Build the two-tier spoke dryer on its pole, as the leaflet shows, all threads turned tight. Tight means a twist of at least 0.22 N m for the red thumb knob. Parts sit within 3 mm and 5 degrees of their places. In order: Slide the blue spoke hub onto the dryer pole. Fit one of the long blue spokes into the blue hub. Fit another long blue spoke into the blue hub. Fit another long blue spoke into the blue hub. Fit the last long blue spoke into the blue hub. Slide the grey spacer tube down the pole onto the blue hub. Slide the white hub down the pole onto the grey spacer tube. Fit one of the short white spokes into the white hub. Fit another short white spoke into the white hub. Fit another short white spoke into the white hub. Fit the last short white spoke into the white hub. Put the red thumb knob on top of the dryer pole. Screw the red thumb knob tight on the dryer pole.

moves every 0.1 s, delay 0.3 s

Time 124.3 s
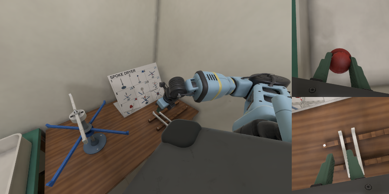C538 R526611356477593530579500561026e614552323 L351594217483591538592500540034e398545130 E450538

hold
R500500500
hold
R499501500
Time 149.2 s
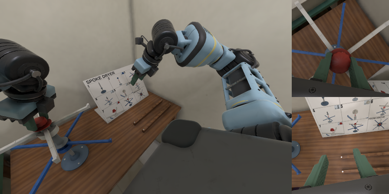C538 R489556351455584531558501581050e587535342 L411568299459591499498500600034e414520225 E450538

L500504500
L500503500500501500500
L500501501500507500500
L500501501500514500500
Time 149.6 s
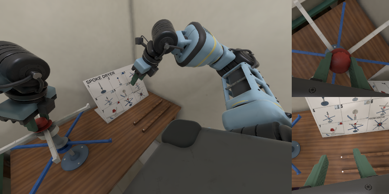C538 R489556351455584531558501581050e587535342 L411569299459591499498500600034e413521225 E450538

L500501501500522500500
L500501501500528500500
L500501501500533499500
L500501502500536499500
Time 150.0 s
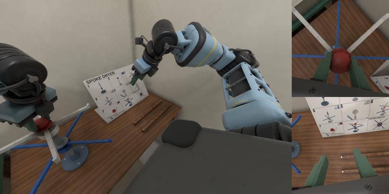C538 R489556351455584531558501581050e587535342 L411569299459591507518500598034e410520222 E450538

L501501502500536500500
L501501501500536500500
L501501501500536499500
L501501501500536500500
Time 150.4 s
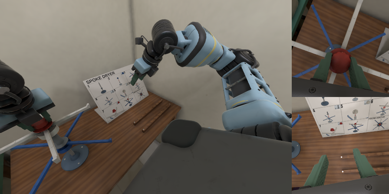C538 R489556351455584531558501581050e587535342 L411569299469591527565500576034e403523213 E450538

L501501501500536500500
L502501501500536500500e492510489
L502501500500537500500
L502501500499537500500
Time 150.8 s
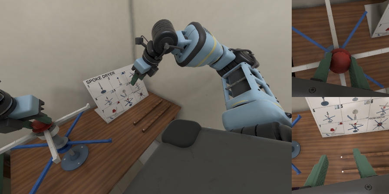C538 R489556351455584531558501581050e587535342 L411569300487591539595500531034e397528206 E450538

L502501500499536500500
L502501500500536500500
L502501500500537500500
L501501499499536500500
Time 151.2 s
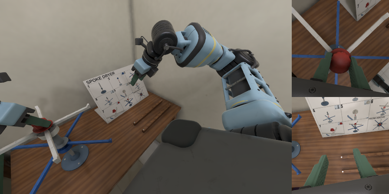C538 R489557351455584531558501581050e587535342 L412569300510591540597500477034e395533204 E450538

L501501499499533500500
L501501499499530500500
L501501499499524500500
L501501499499517500500
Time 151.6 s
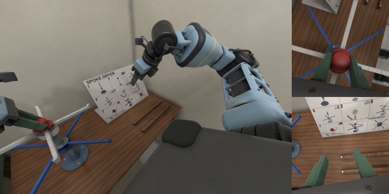C538 R489556351455584531558501581050e587535342 L412569299529591530572500431034e397538209 E450538

L501501500499508500500
hold
L500501500
hold
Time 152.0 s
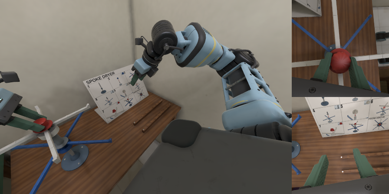C538 R489556351455584531558501581050e587535342 L413569299535591521552500415034e399538213 E450538

L500501500499500500521
hold
hold
L500501500500500500500
L500500500499497500500
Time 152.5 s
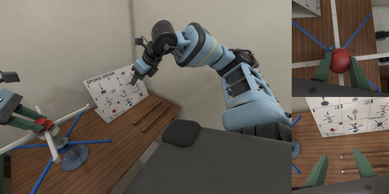C538 R489556352455584531558501581050e587535342 L412570299536591521552500414041e400538214 E450538

L499500500491480500500
L499500500482462500500
L500500500480454501500
L500500500481452503500
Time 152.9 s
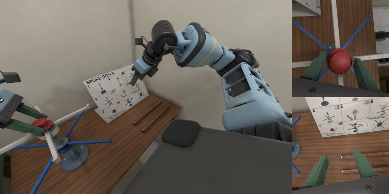C538 R489556352455584531558501581050e587535342 L413570299533592520562495422055e400537214 E450538

L499501499483451503500
L499501499485450504500e510483509
L499500499487449505500
L500500499489449506500
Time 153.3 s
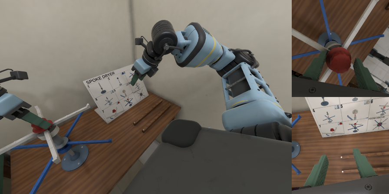C538 R489557351455584531558501581050e587535342 L412570299519597511597483485055e404531218 E450538

L499501499491449507500
L499500499492449507500
L499500500495449504500
L500500500499449502500
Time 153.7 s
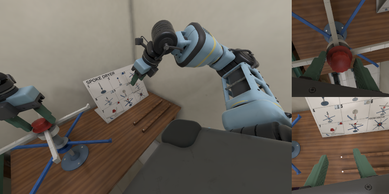C538 R489556351455584531558501581050e587535342 L412570299505600503580494559055e408525221 E450538

L500500500500449501500
L500500499500449500500e503492500
L500500500500449500500
L500500500500449500500
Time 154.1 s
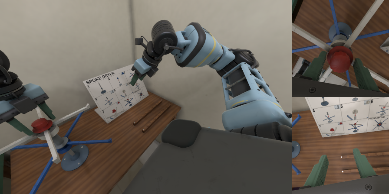C538 R489556351455584531558501581050e587535342 L412570299500600500517500599055e410522223 E450538

L500500500500449500500
L500500500500449500491
L500500500500449500500
L500500500500453500500
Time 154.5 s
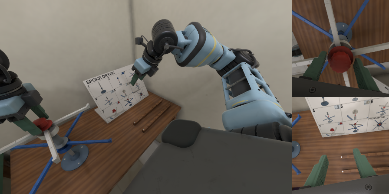C538 R489556351455584531558501581050e587535342 L412570299500600500443501582055e412519223 E450538

L500500500500470500500
hold
hold
hold
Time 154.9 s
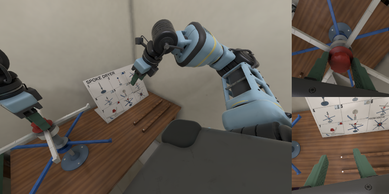C538 R489556351455584531558501581050e587535342 L412570299501600499406501535046e412517223 E450538

L500500500500500500496
L500500501501501500478
L500500501501504500500
L500500501500511500500
L500500501500528500500
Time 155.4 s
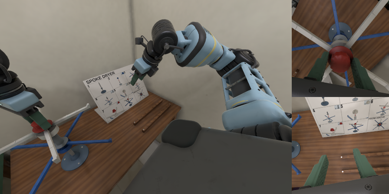C538 R489556351455584531558501581050e587535342 L412570299501600500405501531036e412517222 E450538

L500500501500546500500
L500500501500554500500
L500500501500556500500
L500500501500556500500
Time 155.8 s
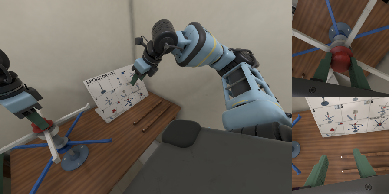C538 R489556351455584531558501581050e587535342 L412570299500600500419500558034e412518223 E450538

L500500501500556499500e499503500
L500500501500556499500
L500499501500556500500
L500499501500555500500
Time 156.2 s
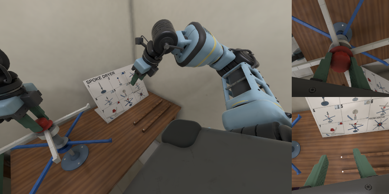C538 R489556351455584531558501581050e587535342 L412570299500600500478500598034e411521223 E450538

L500499501500555500500
L500499501500556500500
L500499501500556500500
L500499501500555500500
